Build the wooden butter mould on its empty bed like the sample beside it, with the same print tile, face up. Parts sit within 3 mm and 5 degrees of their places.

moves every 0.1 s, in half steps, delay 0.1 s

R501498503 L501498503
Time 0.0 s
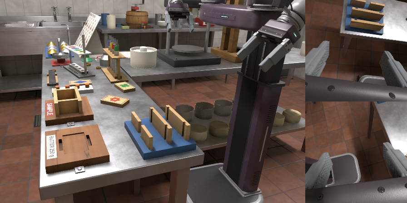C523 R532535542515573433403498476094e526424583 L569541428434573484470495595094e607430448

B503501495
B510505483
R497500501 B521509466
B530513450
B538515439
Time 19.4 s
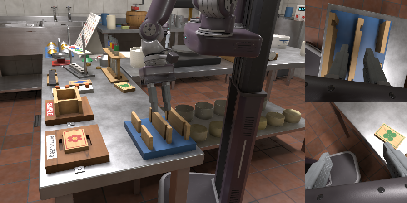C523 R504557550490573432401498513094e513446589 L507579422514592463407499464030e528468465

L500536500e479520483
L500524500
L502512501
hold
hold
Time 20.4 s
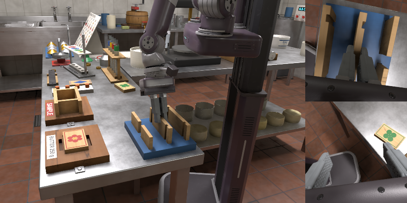C523 R504557550490573432401498513094e513446589 L507587422514592463407499464011e525472463

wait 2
Re502500501 L502484501e493482495
Re504500501 L500466500e492464493
L496444500
L486430497
L459430488
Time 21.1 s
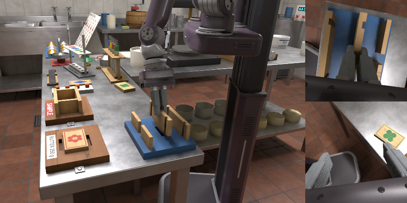C523 R504557550490573432401498513094e513446589 L505574421514592463407499464011e525462463

L433446478
L412474472
L403498469498500499500
L403510469
L403514469
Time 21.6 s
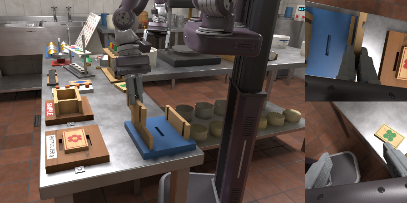C523 R503557550490573432401498513094e514446589 L484571414515591463407501463011e512463459

L405514469
L407516470497500501500
L414520473
L425524477
L450526485
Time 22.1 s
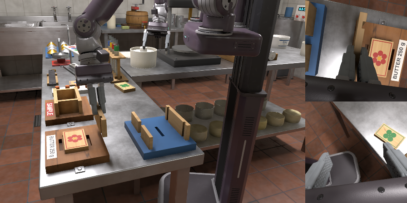C523 R503557550490573432401498513094e514446589 L461576407516591462407501463011e497478454

L475524492
L493514497
hold
hold
hold
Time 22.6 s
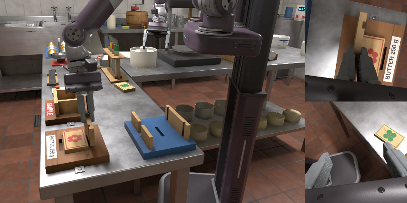C523 R504557550490573432401498513094e514446589 L457580406515591462407500463011e495483454

Re512502496 L501510503
L501520503501500503500
L502520501
L502514501
L502516501
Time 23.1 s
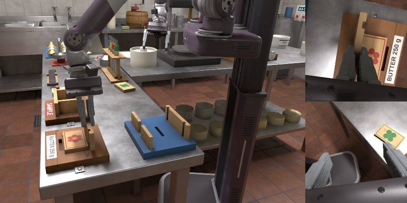C523 R504557550490573432401498513094e515446589 L457584406514592462407499463011e495486453

L501514503
L501508503
hold
hold
L504500501500500500519
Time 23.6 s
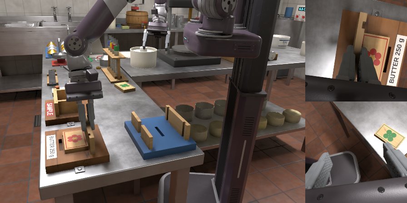C523 R504557550490573432401498513094e515446589 L457587406514592462407499463011e494488453

hold
hold
hold
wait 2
L502480501
L504462501500504500500
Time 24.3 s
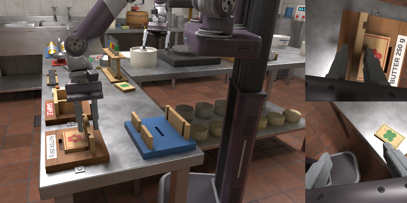C523 R504557550490573432401498513094e515446589 L457587406514592462407499463030e494487453

L511444504500516500500
L522436509500534500500
L534450511500552500500
L544472513500566500500
L549488517500572500500
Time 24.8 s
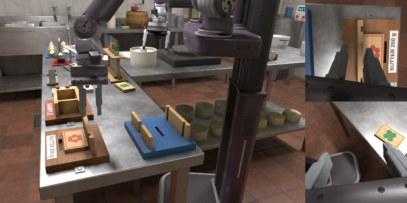C523 R504557550490573432401498513094e515446589 L462574407502591459400499492030e504471456

L548496519501574498500
L546498520501574498500
L546498520502572501500
L547498523502572501500
L549498523500572500500
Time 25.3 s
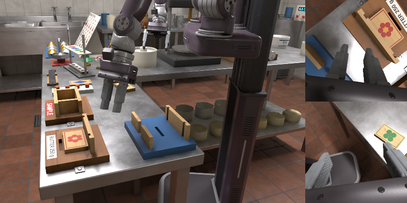C523 R504557550490573432401498513094e515446589 L474573412477591467417499556030e518462455

L549498523500572500500
L551498524502572501500
L549496523502574501500
L549498523502574501500
L551498522500572500500
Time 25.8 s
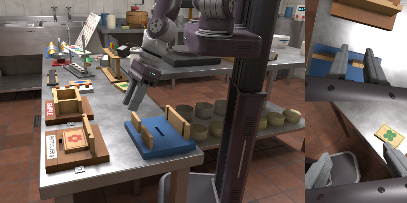C523 R504557550490573432401498513094e515446589 L486573418461591488470500595030e529458449

L553498523500572500500
L553498523500574500500
L553498523502572501500
L555498524502572501500
L556498522500574500500
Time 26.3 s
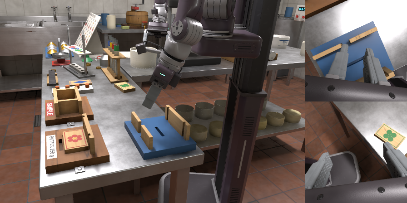C523 R504557550490573432401498513094e515446589 L501573424462591515536500593030e535457441

L557500520500574500500
L555500519500572500500
L553502518500568500500
L548508514498560499500
L537516510498544499500
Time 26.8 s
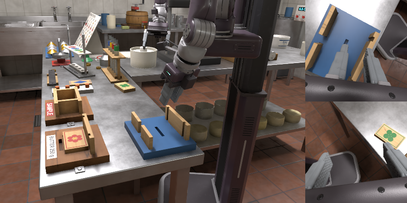C523 R504557550490573432401498513094e515446589 L517573430480591536587500548030e538458437

L521520506498528499500
L509514504501514498500
hold
hold
hold
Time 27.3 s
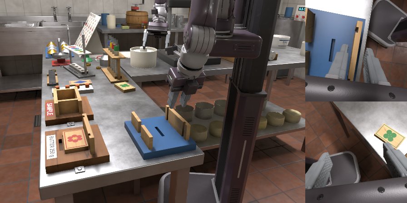C523 R504557549490573432401498513094e515446589 L519576431485591539593499536030e537460435

L503510499496500500500
L504522500494500500500
L504534500
L503540499
L502538501498498499500
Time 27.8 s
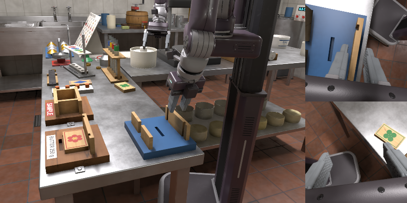C523 R504557550490573432401498513094e515446589 L520582431486592537593500536030e536465432

L501526503
L499512502
L501504503
L502500501
hold
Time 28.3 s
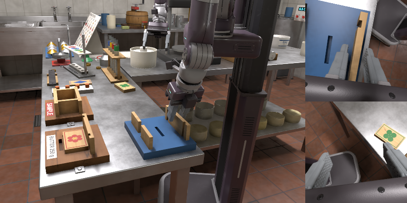C523 R504557550490573432401498513094e515446589 L520587431486592536593500537030e536468431

hold
L501498503500500500470
hold
hold
hold
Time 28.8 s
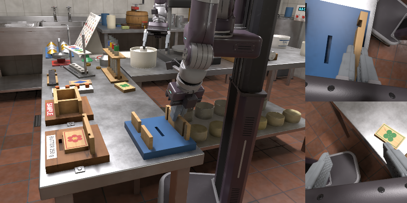C523 R504557550490573432401498513094e515446589 L520587431486592536593500537011e536468431

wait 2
L501482503
L499462502
L492436499500492500500
L481422495500480500500
L458438488500458500500
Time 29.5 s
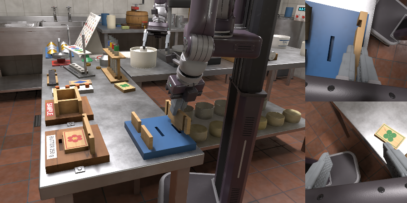C523 R504557549490573432401498513094e515446589 L518576430483592534590500543011e537459436

L439464480502438501500
L428484474502428501500
L427492472501426503500
L429494472499424502500
L431494473499424502500
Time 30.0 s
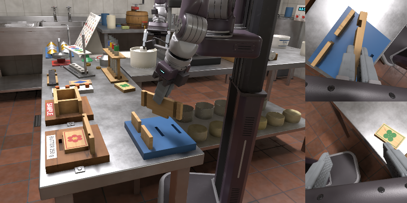C523 R504557549490573432401498513094e515446589 L502571424468592522555500584011e533455441

L434492472499424502500
L434492472499424502500
L434492470498426499500
L434494470498426499500
L434494470499424502500
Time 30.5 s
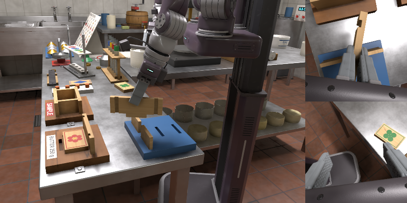C523 R504557550490573432401498513094e515446589 L484569417461592497491500600011e524455446

L436492471499424502500
L439492474497426501500
L438492472498426499500
L438492472498426499500
L440494472497426501500
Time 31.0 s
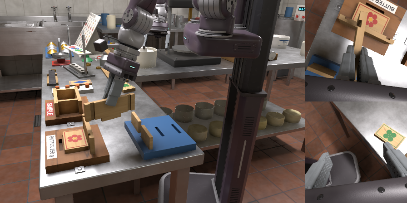C523 R504557550490573432401498513094e515446589 L465568409473592471426500567011e508455448

L439492474497424501500
L440490477497424501500
L442492479498426499500
L442494479498428499500
L441498481498428499500
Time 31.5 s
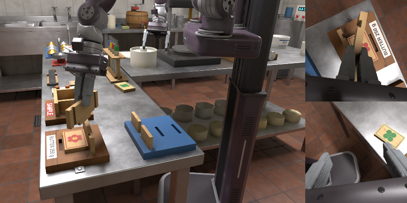C523 R504557550490573432401498513094e515446589 L451567403496591460401500512011e493465451

L443508482497430501500
L458536488497446501500
L474564494497466501500
L489562496499484502500
L499546497
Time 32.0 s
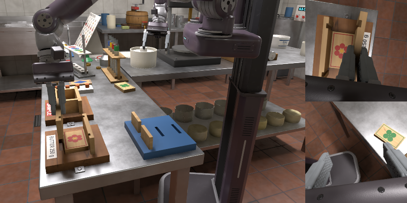C523 R503557550490573432401498513094e515446589 L439576399515591462407500464011e484490449

L503520499
L504504501
hold
hold
L501510503
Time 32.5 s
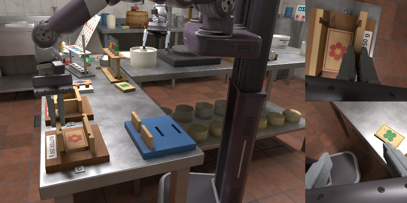C523 R504557550490573432401498513094e515446589 L439580399515591462407500464011e484492449

L501520503501500503500
L501522503
L502514501
L504514501
L504514501
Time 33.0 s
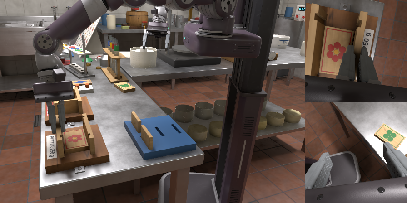C523 R504557550490573432401498513094e515446589 L439586399514592463407499463011e484497449

L501508503
hold
hold
hold
L504502501500500500519
hold
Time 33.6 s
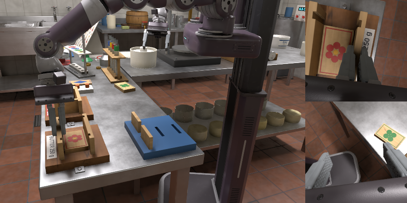C523 R504557550490573432401498513094e515446589 L439587399514592463407499464022e484498449

hold
L502496501
hold
hold
hold
